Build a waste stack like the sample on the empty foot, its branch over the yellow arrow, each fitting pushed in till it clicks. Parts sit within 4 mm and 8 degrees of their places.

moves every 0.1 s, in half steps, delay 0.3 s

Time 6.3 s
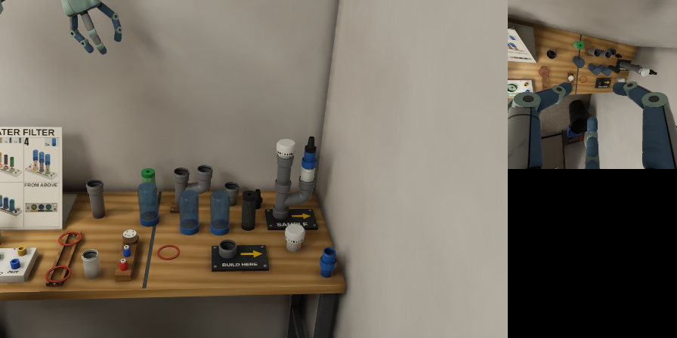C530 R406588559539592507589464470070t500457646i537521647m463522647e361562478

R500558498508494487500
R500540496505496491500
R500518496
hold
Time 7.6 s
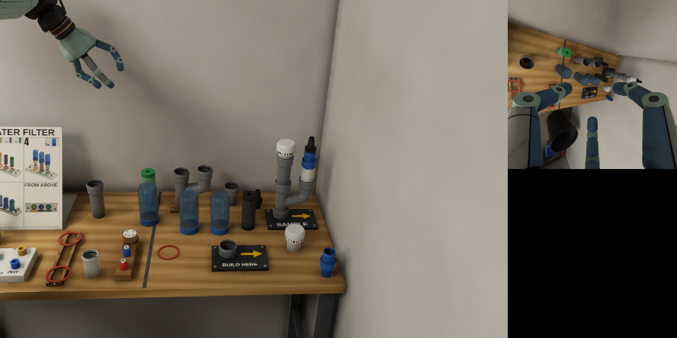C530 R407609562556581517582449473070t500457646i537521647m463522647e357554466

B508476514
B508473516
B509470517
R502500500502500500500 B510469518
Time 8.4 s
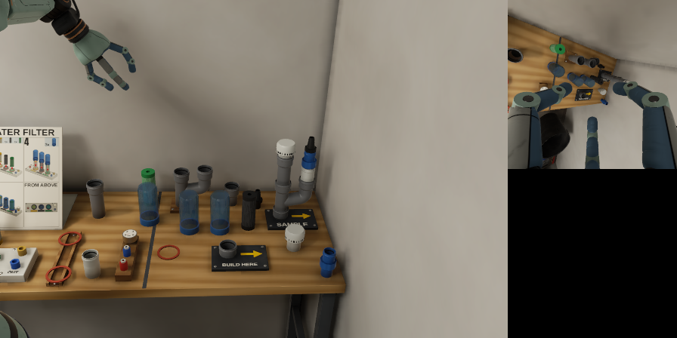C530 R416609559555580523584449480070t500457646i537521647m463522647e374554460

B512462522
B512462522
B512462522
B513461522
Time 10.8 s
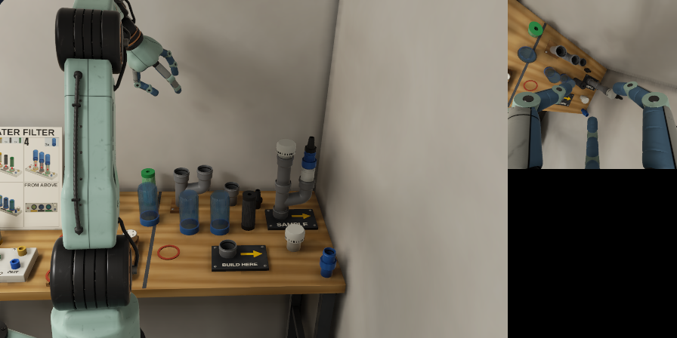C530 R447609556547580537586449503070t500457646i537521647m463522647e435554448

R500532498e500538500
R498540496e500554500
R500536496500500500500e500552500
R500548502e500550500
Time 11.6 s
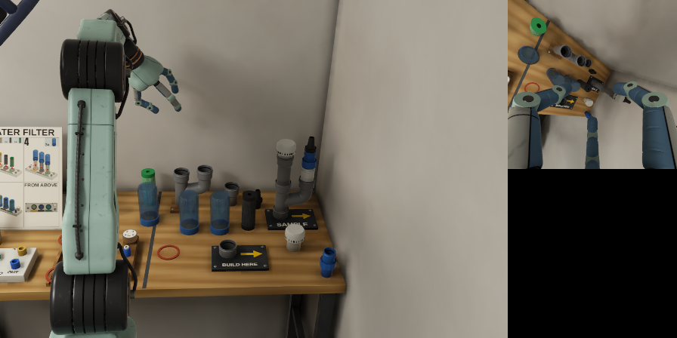C530 R447623556546581536586449504070t500457646i537521647m463522647e435566448

R500538502e500540500
R500536502e500538500
R500536500e502536500
R500536500e502536498
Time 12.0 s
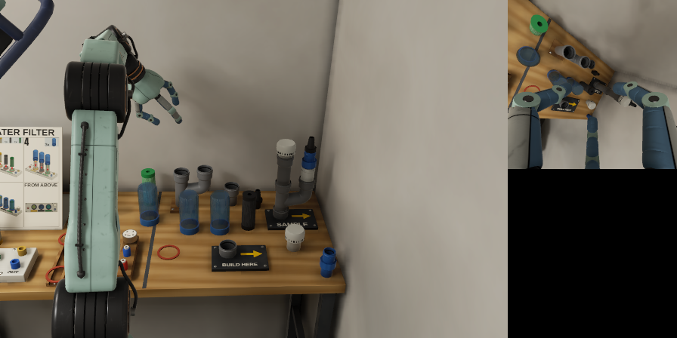C530 R447631556547581536586449504070t500457646i537521647m463522647e435576448

R500536500e502538500
R500538500e502538500
R500542502e502540500
R500540502e502538500
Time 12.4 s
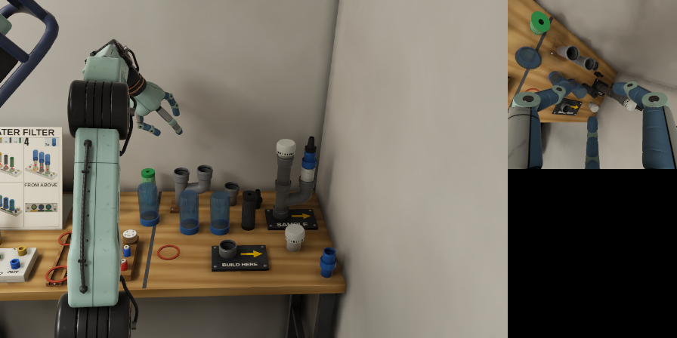C530 R447639556547581536586449504070t500457646i537521647m463522647e435584449

R500540500e502538500
R500540500e504540500
R500542500e504540501
R500540500e504538500
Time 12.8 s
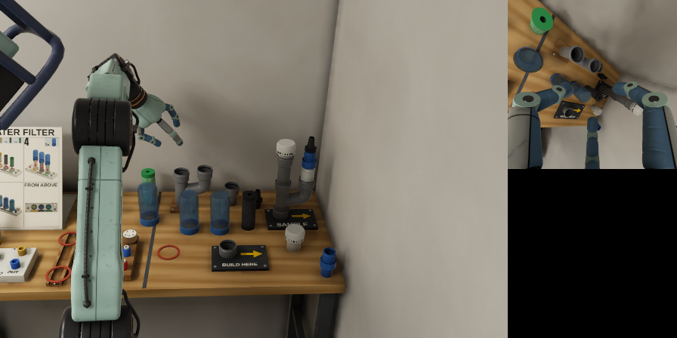C530 R447648556546581536586449504070t500457646i537521647m463522647e435593449

R500538500e504538500
R500532500e506538499
R500522500e506538497
R500512500502500500500e504524498
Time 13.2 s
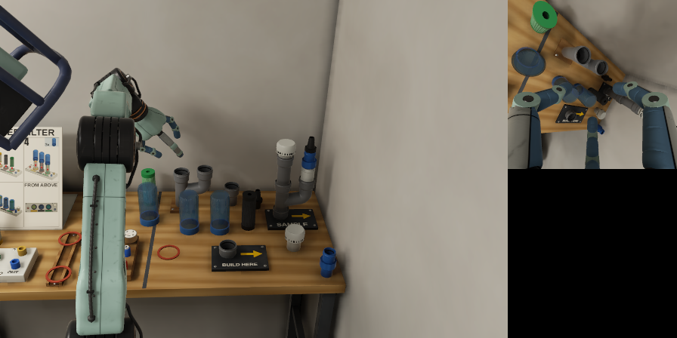C530 R447657556547581536586449504070t500457646i537521647m463522647e436601449

hold
hold
R500502500
hold
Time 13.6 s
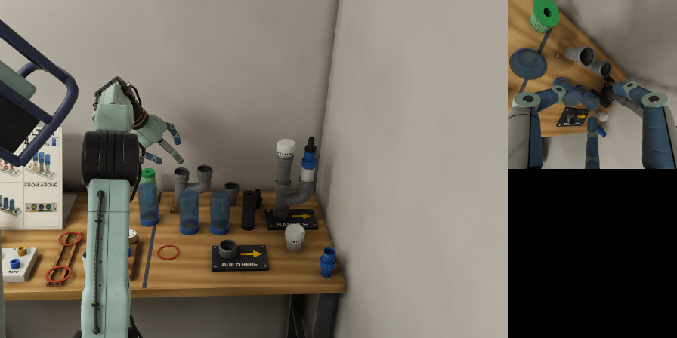C530 R447661556547580537586449503070t500457646i537521647m463522647e437609449

hold
R502506514500496500500
R506514530498492500500
R508524549498488500500
R510530563500484500500
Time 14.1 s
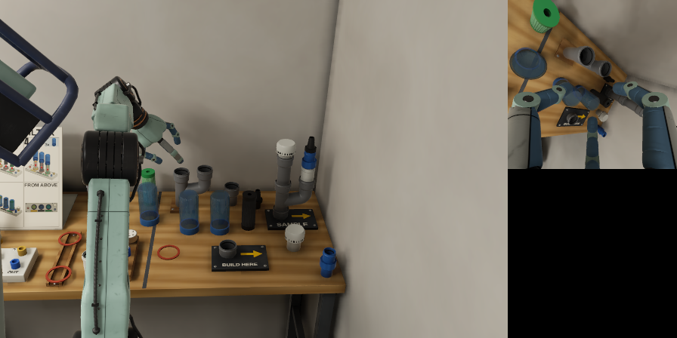C530 R447661556547580537586449503070t500457646i537521647m463522647e437608448

R512538565500480500500
R511540557500480500500
R507536539502486500500
R502528518502492500500
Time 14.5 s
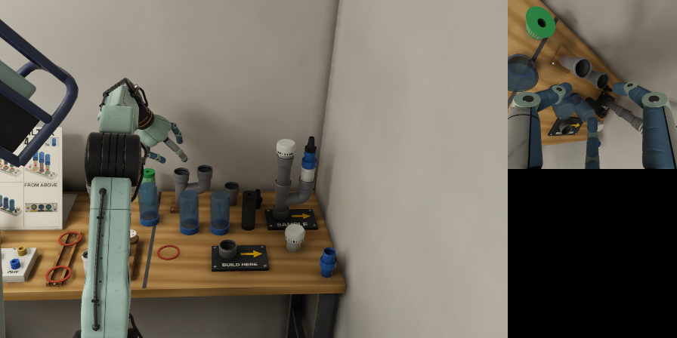C530 R448665566543581540585449511070t500457646i537521647m463522647e437613456

R503516506500494500500
hold
hold
hold
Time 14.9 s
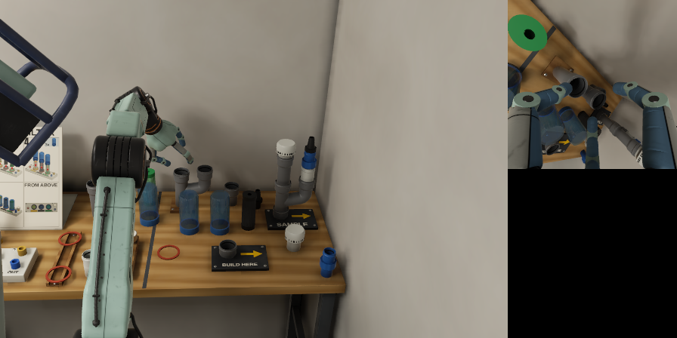C530 R450673575539581544583449520070t500457646i537521647m463522647e437617461

R500514500
R502528502
R502542504
R502550502
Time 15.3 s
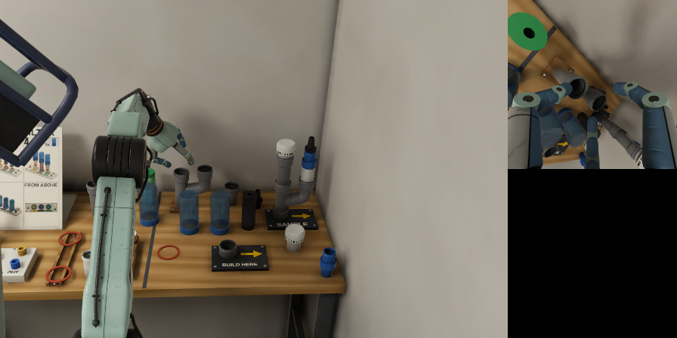C530 R450674575538581545583449521070t500457646i537521647m463522647e438617461

R502554500
R502554500
R500542500
R500530500
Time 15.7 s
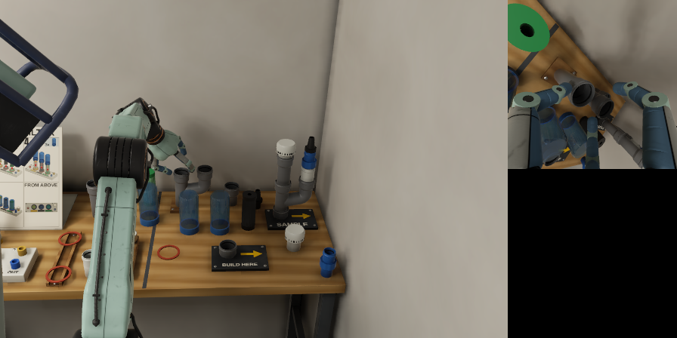C530 R451682575538581545583449521070t500457646i537521647m463522647e438618463

R500516498
hold
R500500500
hold
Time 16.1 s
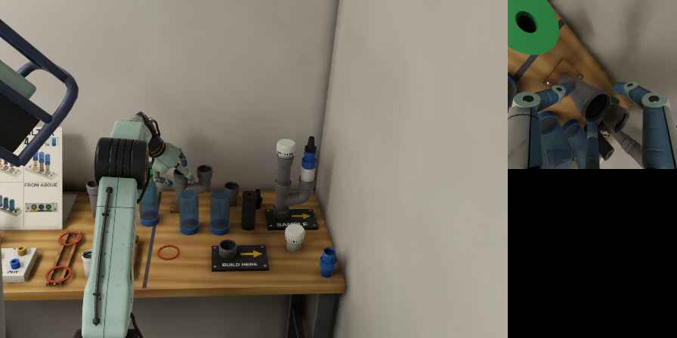C530 R451691575538581545583449522070t500457646i537521647m463522647e438620464

Rt500505500i496498500m504497500
hold
Rt500505500i496498500m504497500
Rt500505500i496498500m504498500
Rt500505500i496497500m504498500
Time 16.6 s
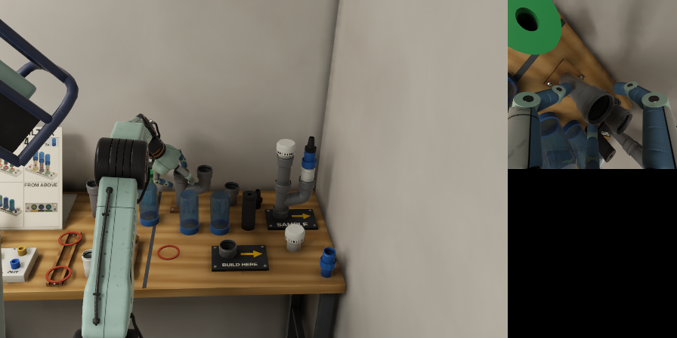C530 R451692575538581545583449522069t500458646i537521647m463521647e438620464

Rt500505500i496497500m505498500
Rt500505500i496497500m504498500
Rt500499500i496498500m504498500
Rt500499500i500501500m504497500
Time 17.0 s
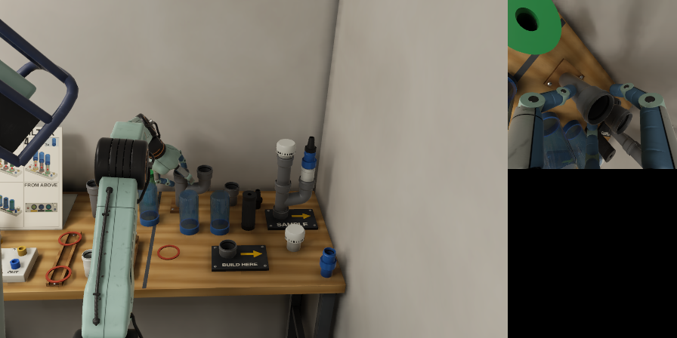C530 R451692575538581545583449522057t500465647i532518647m468518647e438620464

Ri500501500m504497500
Rm504498500
Rm504498500
Rt500502499i498499499m501499499
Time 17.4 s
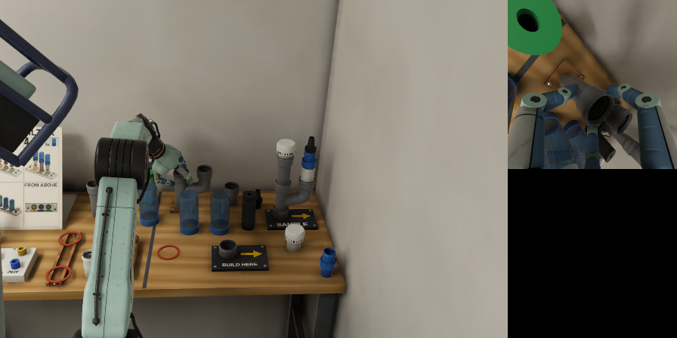C530 R450692575538581545583449522051t500465647i529517647m473516647e438620464

Rt500508498i491494497m508495497
Rt500514496i484490494m515491493
Rt500517495i481489493m519489491
R500498500i482490493m519489491
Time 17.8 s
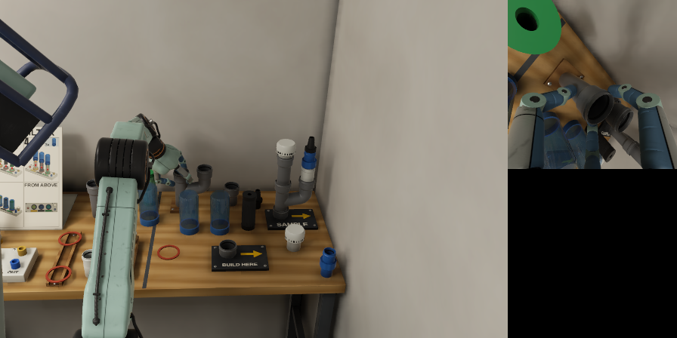C530 R451692575538581545583449522049t500465647i530517647m476514647e438620464

R500486502t500515495
R502468502
R500446500
R500426502
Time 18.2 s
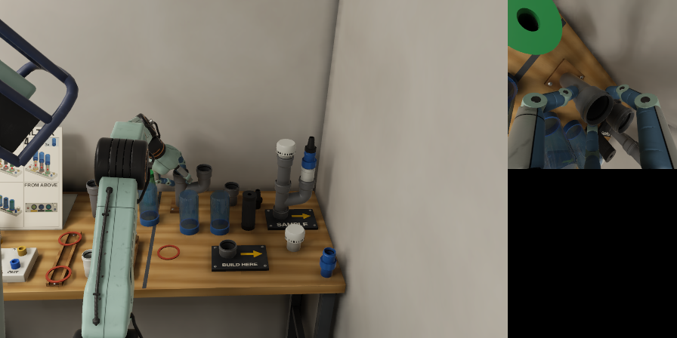C530 R450692575538581544583449522044t500468646i527515646m477513646e438620464

R500408502500500500500
R502400498498498500500
R512404480
R527416460498500500500i483492494m518488491
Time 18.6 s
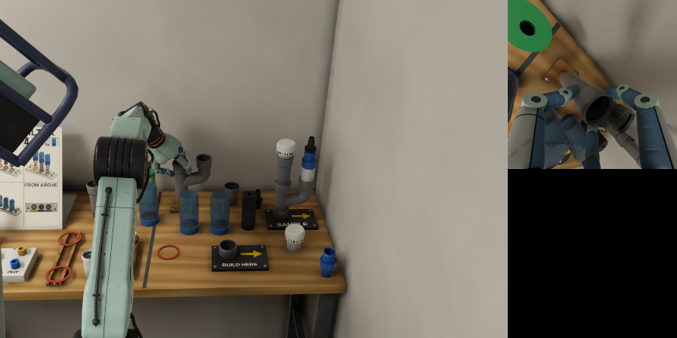C530 R451681575538581544583449522044t500468646i526515646m477513646e438618463

R543434438498500500500
R551454423
R554472415
R557480412498500500500
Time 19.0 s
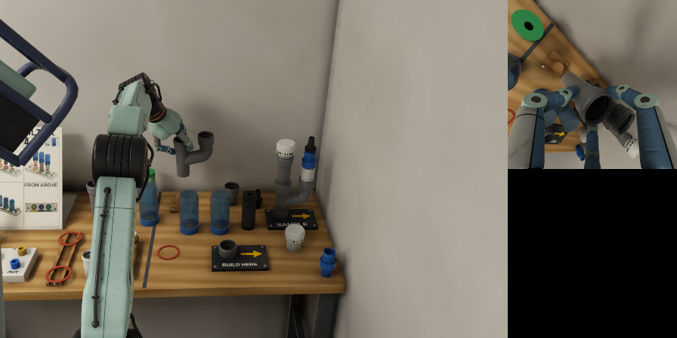C530 R454660571537582544583450523044t500468646i526515646m477513646e439615458

R559486412
R557492412
R557498410
R557506410
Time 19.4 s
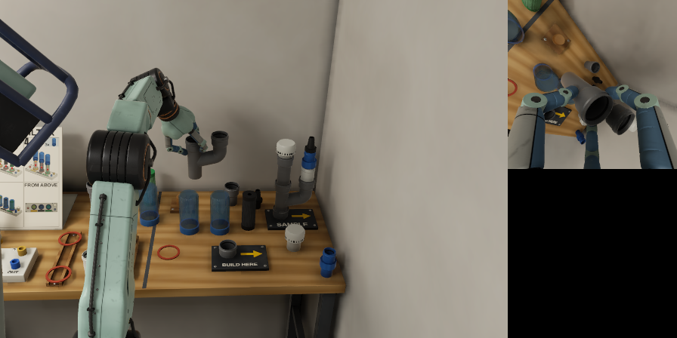C530 R465653553537582543583450524044t500468646i526515646m476513646e444604439

R556520414
R554534419
R548556430
R536572447498502498500
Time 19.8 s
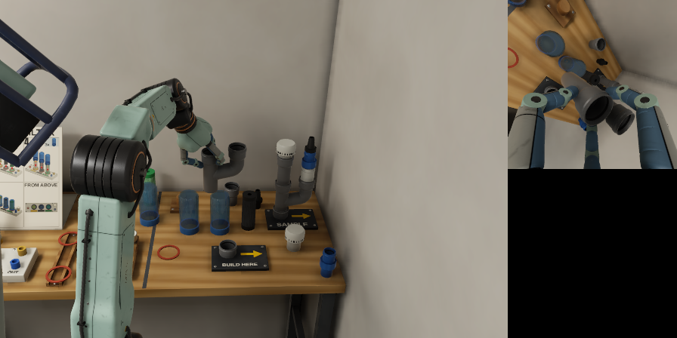C530 R478653534537582543583450524044t500468646i526515646m476513646e444598421

R522576467
R510572481500500498500
R503556492
R500534498
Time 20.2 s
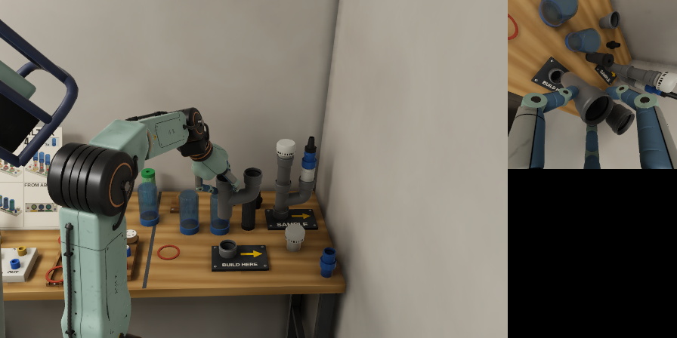C530 R488665518537582543583450524044t500468646i526515646m476513646e441596410

R500516500
R500506500
hold
Ri485491495m519488491
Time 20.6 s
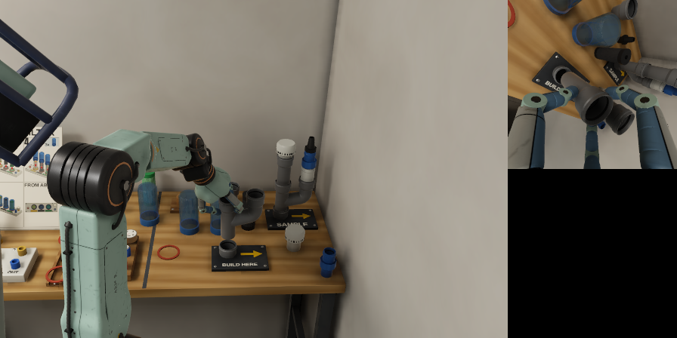C530 R490677516538582543583449524044t500468646i526515646m476513646e441596412

R500500500500502500500
R500508500498504500500
R502516500496506500500
R502522502496508502500
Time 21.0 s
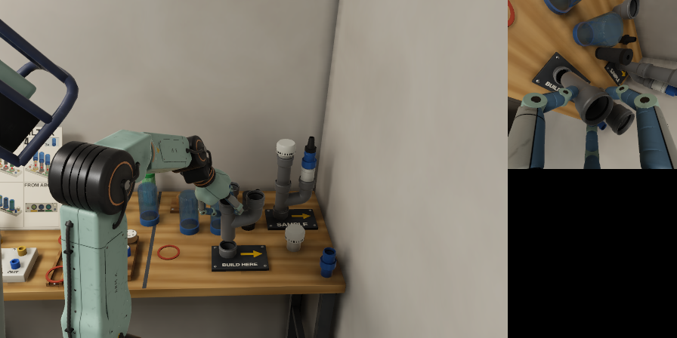C530 R490678516538582543583449524044t500468646i526515646m476513646e441596412

R502522502498508502500
R502522500498506500500
R500520498
R500522500
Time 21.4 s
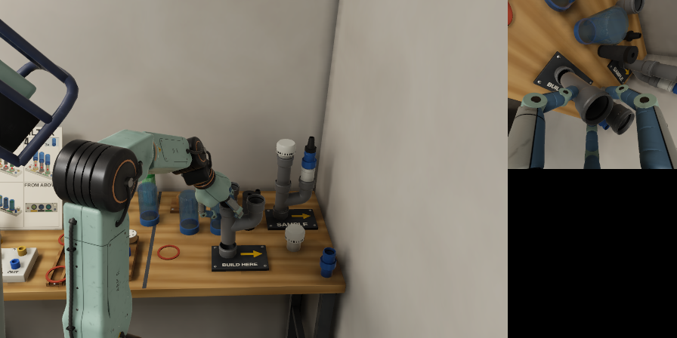C530 R490681516539583539584451522044t500468646i526515646m476513646e442597414

R500526500
R500526500
R500522498
R500514498
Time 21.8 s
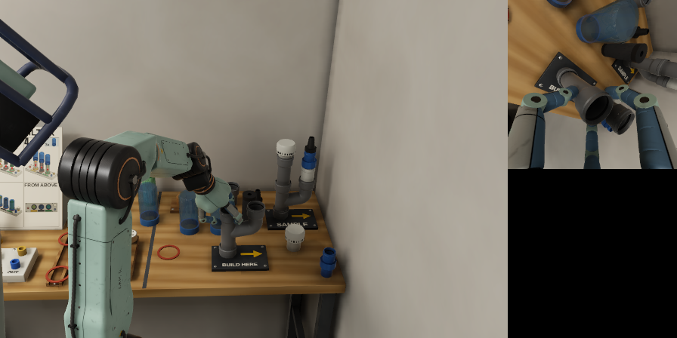C530 R490686516539584538585451520044t500468646i526515646m476513646e443597417

hold
Ri485493494m519487490
hold
Rt499512496i489494496m514490493
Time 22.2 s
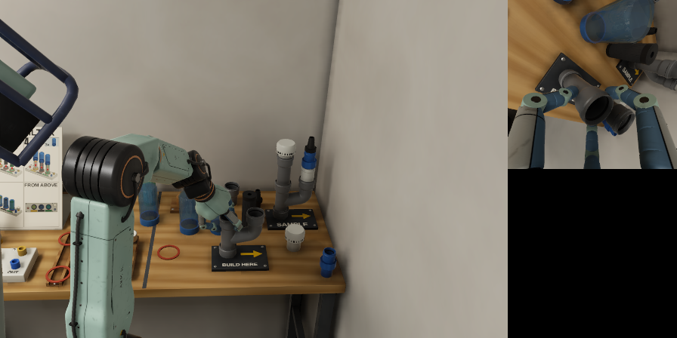C530 R490691516539584538585451520044t500468646i526515646m476513646e444598419

Rt500504499i496498499m505497498
Rt500499500i501500500m499501500
Rt500497500i503501500m498502500
Rt500496500i503502500m497502500
hold
Rt500499500i502501500m496502500
Rt500501500i502501500m496503500
R500496500498500502500
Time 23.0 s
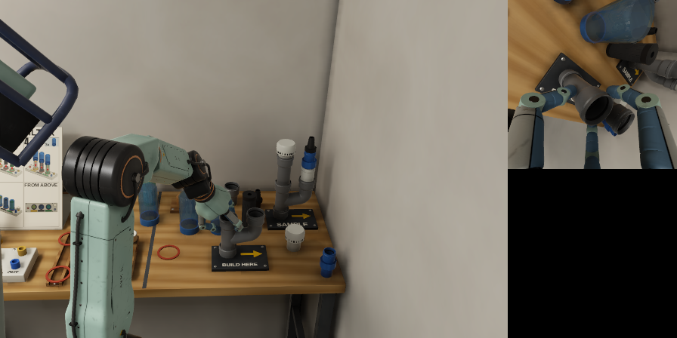C530 R490690516539584538585451520051t500464646i529517646m473515646e444598419

R502478502493500509500
R502458504486498514500
R502444504478496521500
R500442504475496525500t500506500i495497500m505497500
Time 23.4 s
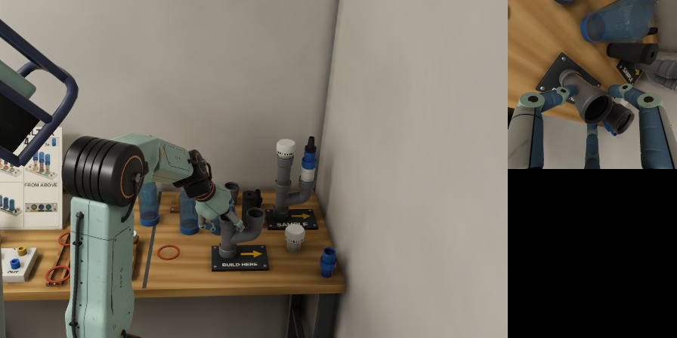C530 R490690516538585536586453520055t500464646i531518646m469517646e444598419

R500462504478496521500t500512500i490494500m510494500
R500488502486498516500t500512500m510494500
R500498500488498514500t500512500i490494500m510494500
R502500500489498511500t500503500i498499500m502499500
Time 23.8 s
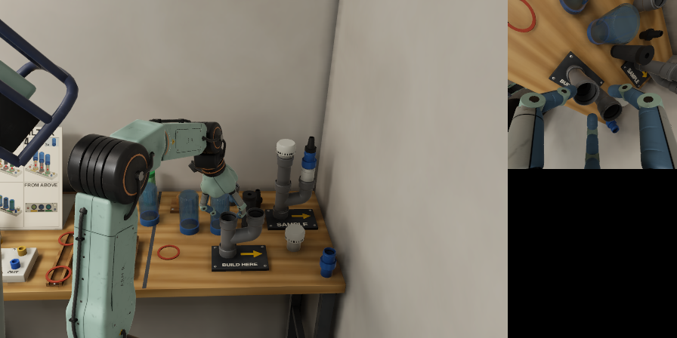C530 R490678516524594523591470529051t500467646i529517646m471517646e445598422

R502502502489498509500t500505499i494496498m506496498
R500502502489498509500t500504500i496498500m504498500
R502504502489498509500
R502506500491500509500i498499501m503499501
